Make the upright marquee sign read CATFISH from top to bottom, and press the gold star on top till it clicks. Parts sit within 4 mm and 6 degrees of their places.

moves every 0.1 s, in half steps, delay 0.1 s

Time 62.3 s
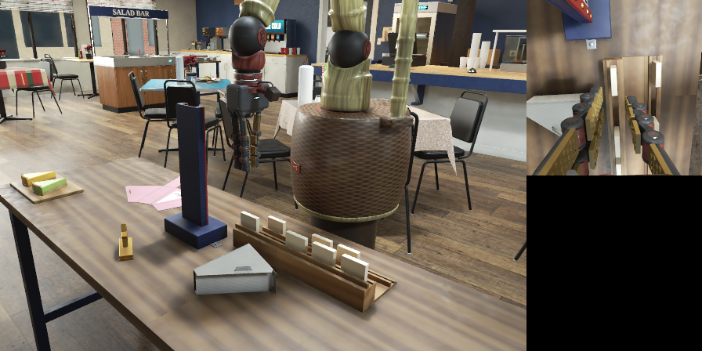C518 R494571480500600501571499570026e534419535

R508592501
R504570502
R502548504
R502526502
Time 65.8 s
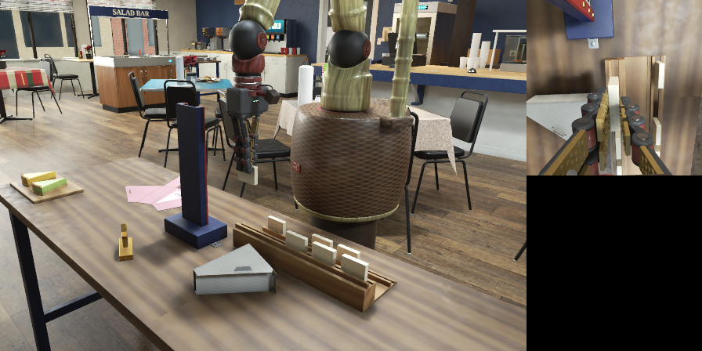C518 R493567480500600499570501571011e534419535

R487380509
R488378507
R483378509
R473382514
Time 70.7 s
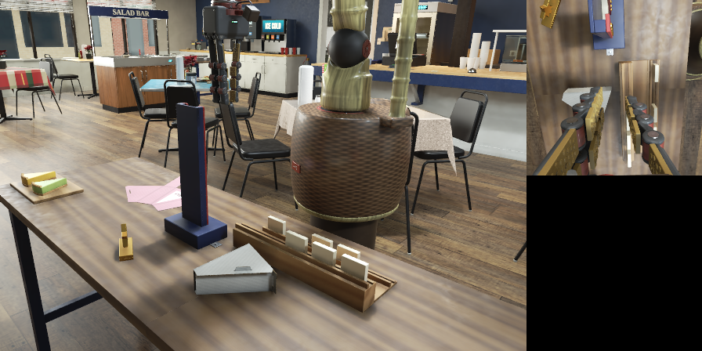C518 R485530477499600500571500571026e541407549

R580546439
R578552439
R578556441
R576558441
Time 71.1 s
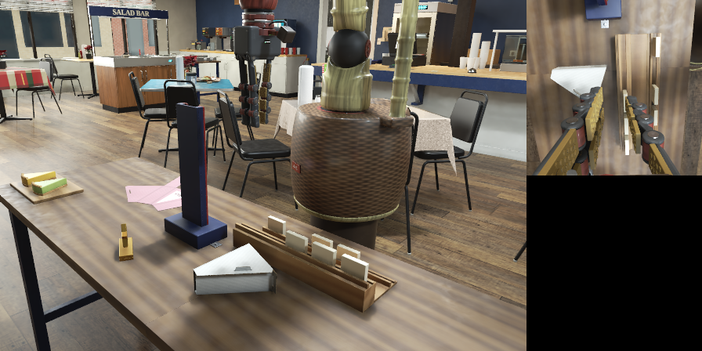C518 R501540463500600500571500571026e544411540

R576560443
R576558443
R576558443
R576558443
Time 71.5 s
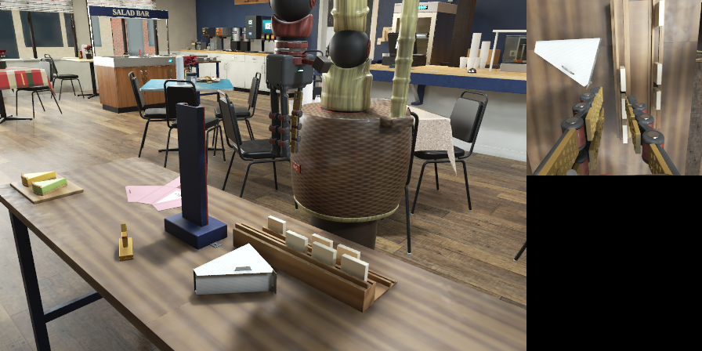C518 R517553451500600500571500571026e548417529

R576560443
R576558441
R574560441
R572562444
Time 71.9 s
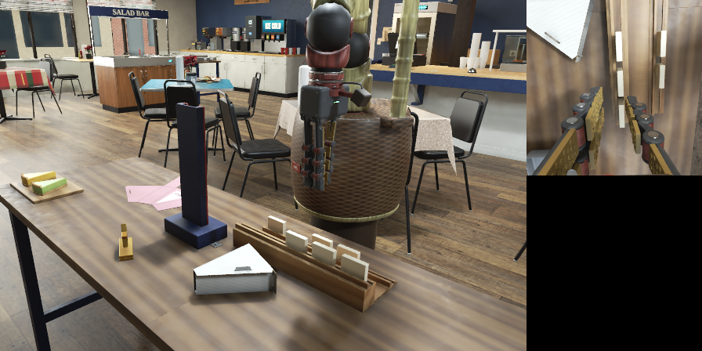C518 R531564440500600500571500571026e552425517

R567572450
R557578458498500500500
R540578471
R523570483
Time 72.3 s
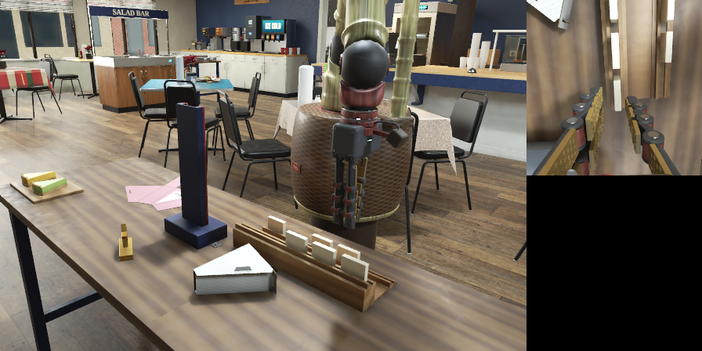C518 R545579429500600501571500571026e558436504

R510554495
R502534500
R500512502
hold
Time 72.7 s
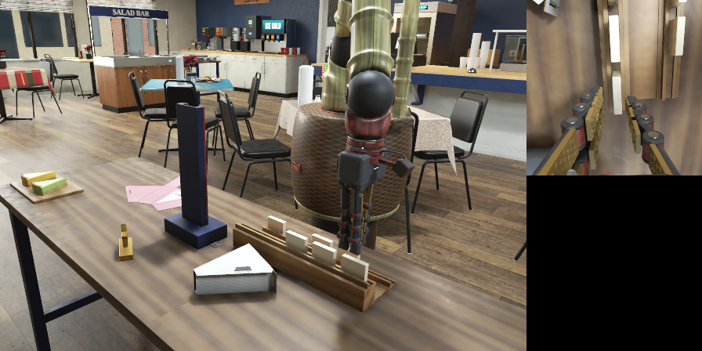C518 R548592426500600500571500571026e558444498

hold
R504510502
R506524502
R506536504
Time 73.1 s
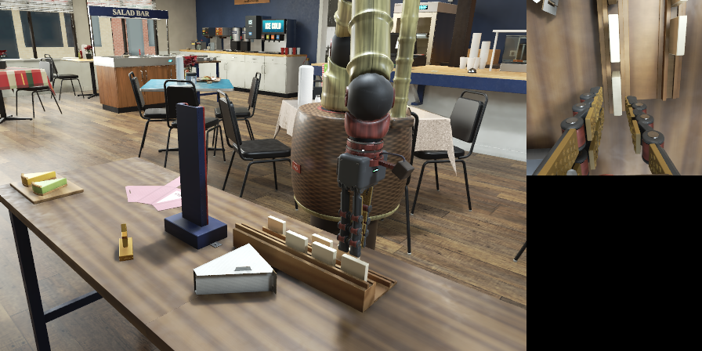C518 R549593426500600500571500571026e558445498

R504536504500500500488
R504532504
R502524504
hold
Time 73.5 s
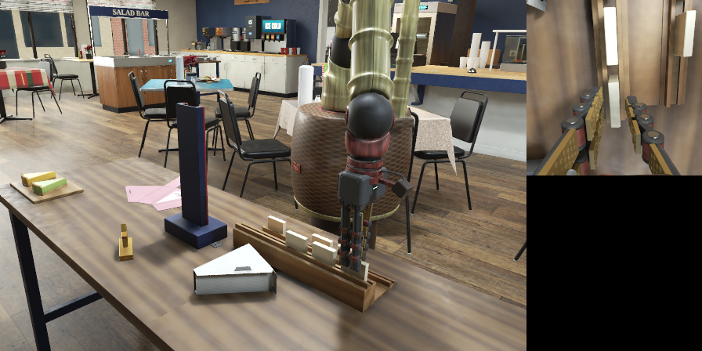C518 R549601426500600500571500571026e558450494

hold
hold
R502496502500500500484
hold
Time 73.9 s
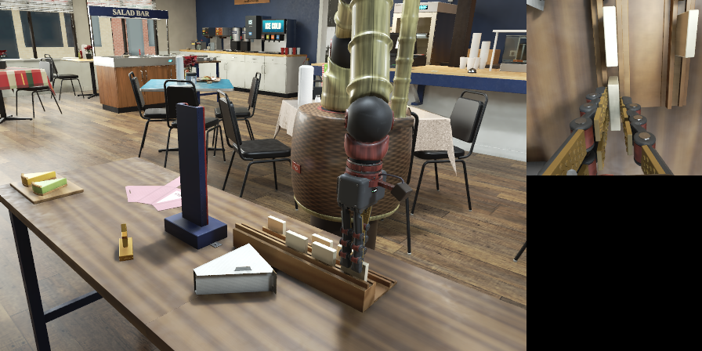C518 R549602427500600500571500571013e558451494

hold
hold
hold
hold
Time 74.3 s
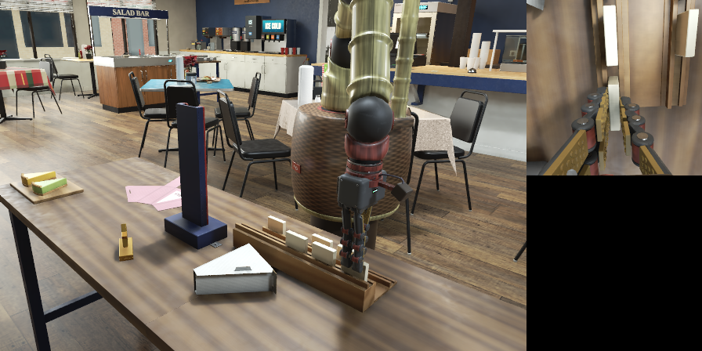C518 R549602427500600500571500571011e558452494

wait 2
R500478502
R500456504
R496424506
R487406513
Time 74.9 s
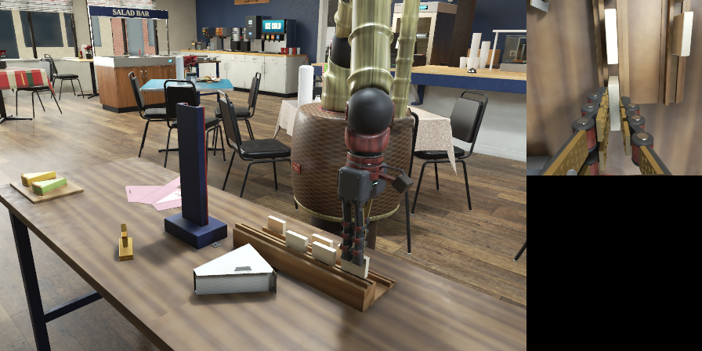C518 R549598427500600500571500571011e558449495

R472396524
R458402537
R445410549
R434420554
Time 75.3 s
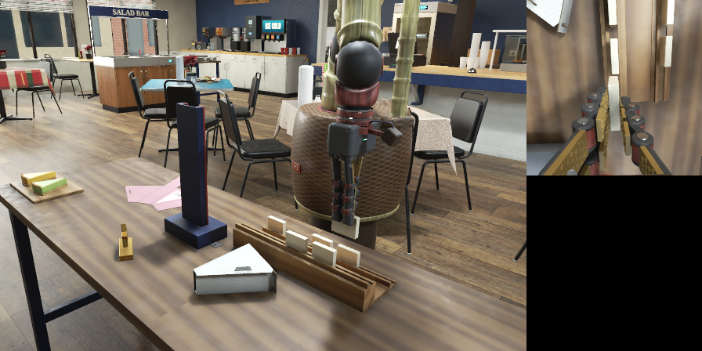C518 R542577432500600499571500571011e557435506

R430424558
R430426558
R430424558
R430426558
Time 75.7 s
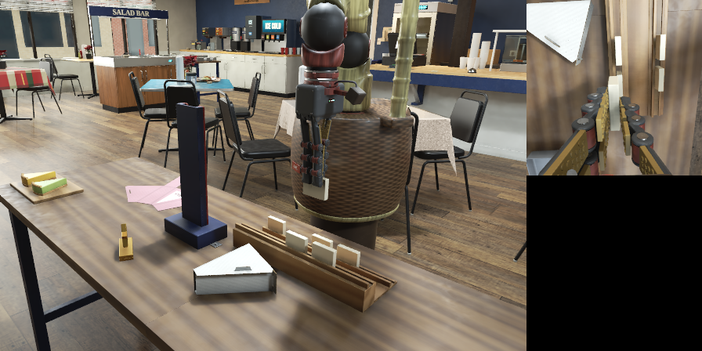C518 R528562444501600499571500571011e551424518

R430424558
R430426560
R430424560
R430426560
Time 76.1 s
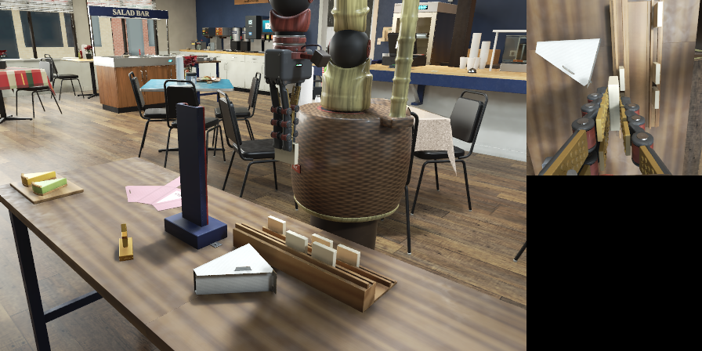C518 R513547455500600499571500571011e548415531

R430426558
R430426558
R428428560
R426432561
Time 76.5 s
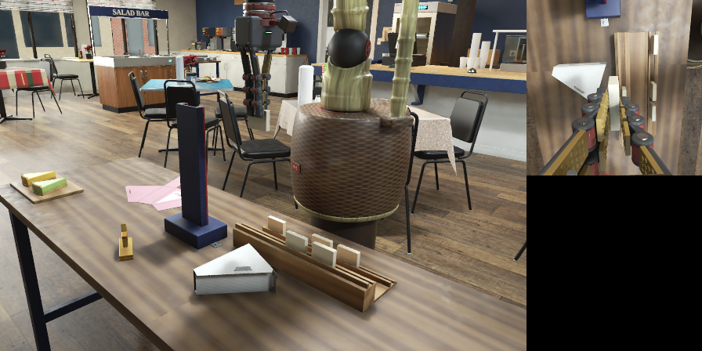C518 R500534465500600499571500571011e546409543

R424440565
R420448567
R415460569
R413472571
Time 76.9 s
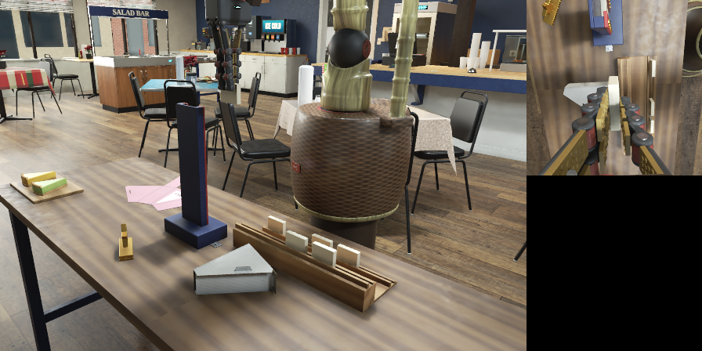C518 R482521480500600500571500571011e544406552

R413484573
R415492571
R428504560
R445516547
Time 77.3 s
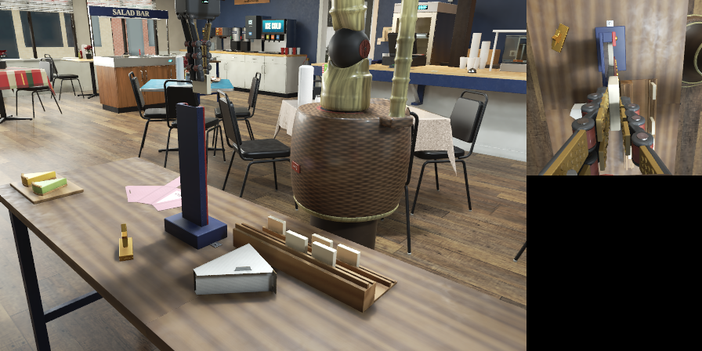C518 R464519494501600500571500571011e538406556

R470526528
R487526513
R498516506
hold
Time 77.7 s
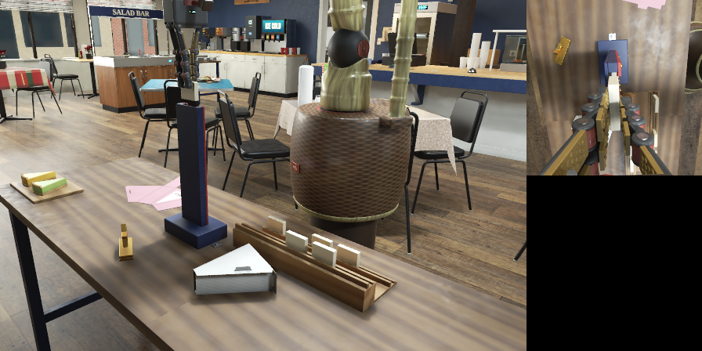C518 R458524498500600500571500571011e533408556

hold
hold
R502498502
R502502502
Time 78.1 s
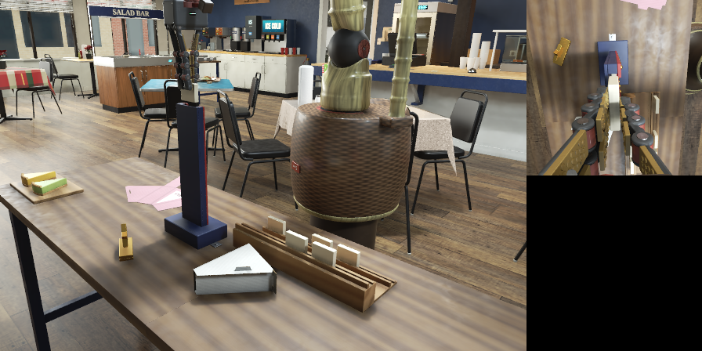C518 R458524499500600500571500571011e533408556

R502506502
R502508502
R502508502
R502508502
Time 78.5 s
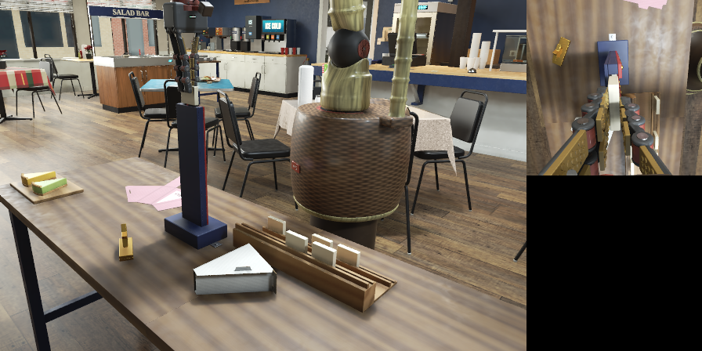C518 R458526498500600500571500571011e533409556

R502508504
R502508504
R502508504
R502508502
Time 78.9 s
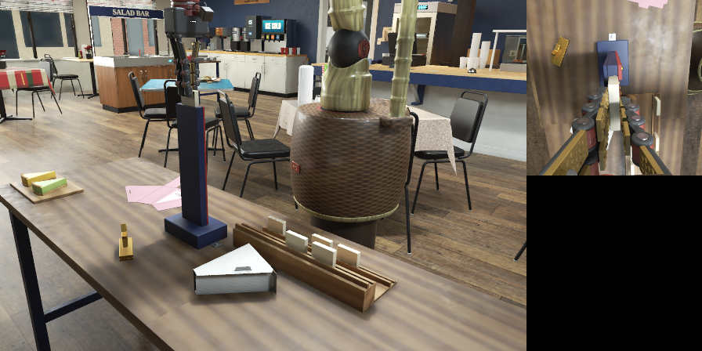C518 R458529498500600500571500571011e532409555

R502508502
R502506502
hold
hold
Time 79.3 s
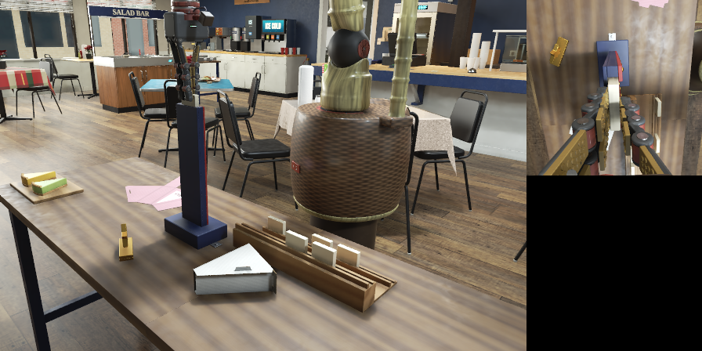C518 R458531498500600501571500571011e531410554

hold
R502496504498500500510
R502496504498500500508
R502496502500500500500
hold
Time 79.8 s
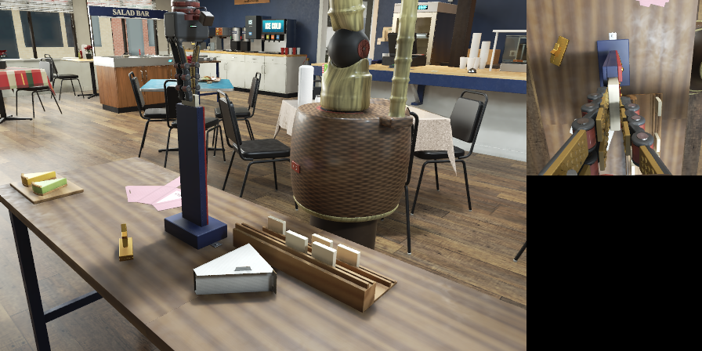C518 R458531498500600500571500571011e531410555

hold
hold
R502494504500500500507
R508480503
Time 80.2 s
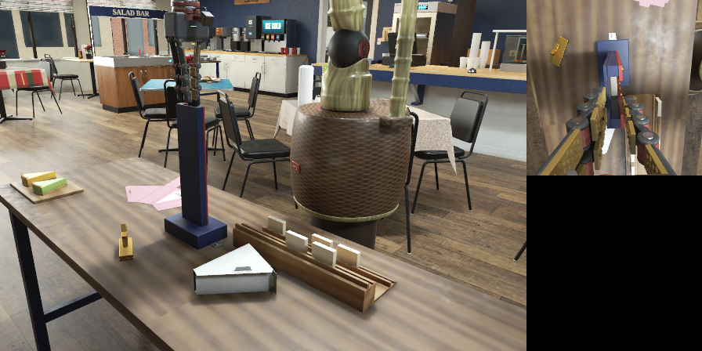C518 R458531498500600500571500571019e531410554

R518468497
R541470489
R563484482
R586496473
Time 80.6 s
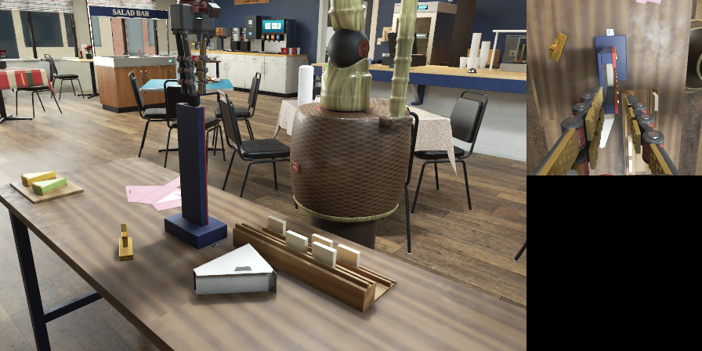C518 R464526496500600500571500571026e535408556

R598504468
R604516469
R602528470
R596542472
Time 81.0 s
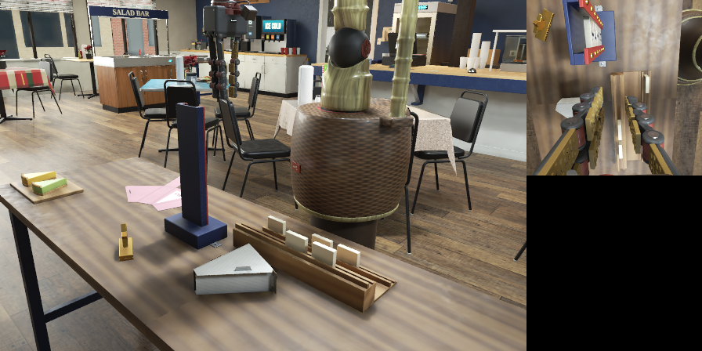C518 R481528490499600501571500571026e544405556

R590554472
R582568473
R578576477
R574580479
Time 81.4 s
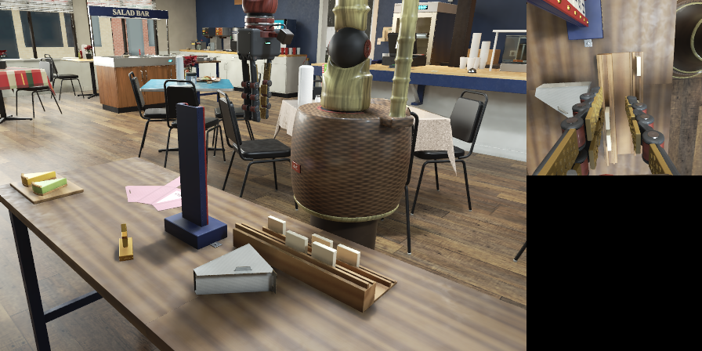C518 R502541483499600501571500571026e548406552

R571582481
R569582480
R569584480
R569584480
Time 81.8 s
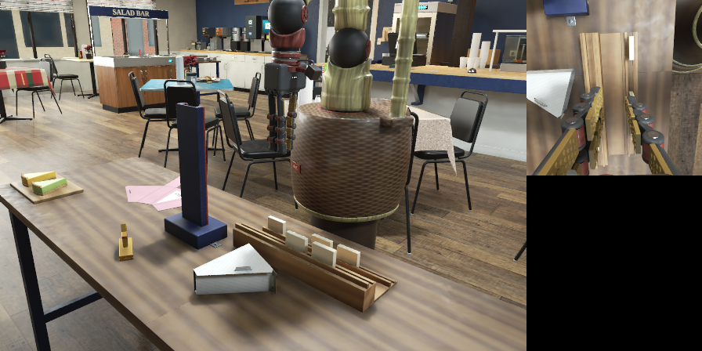C518 R516559479500600501571500571026e549411543

R567584480
R567586480
R565586480
R557590484
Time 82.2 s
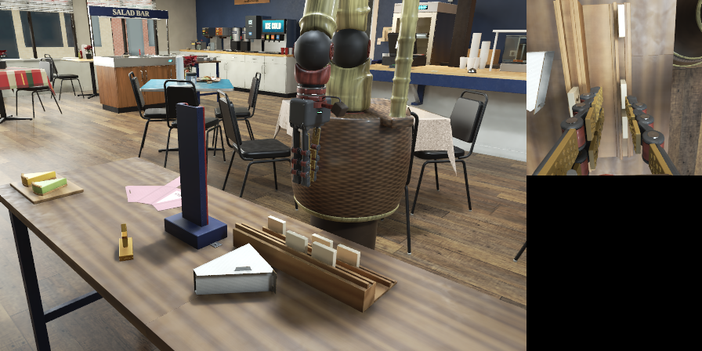C518 R531577474500600501571499571026e550419531

R547592487
R533588492
R520574495
R510554499
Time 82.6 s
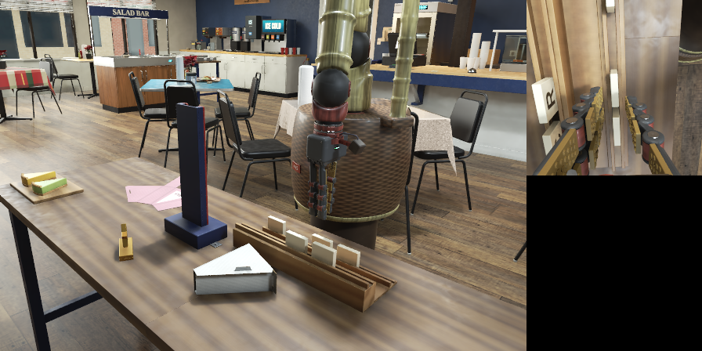C518 R539596471500600501571499571026e552431517

R504534500
R502516502
R500502502
hold
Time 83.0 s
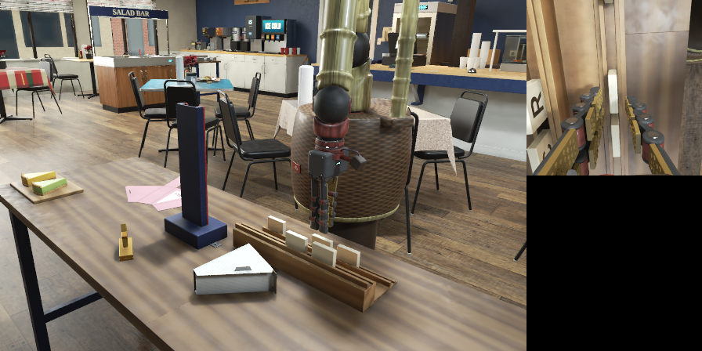C518 R540603471500600500571500571026e551437512

hold
R500510502
R500526502
R500538502
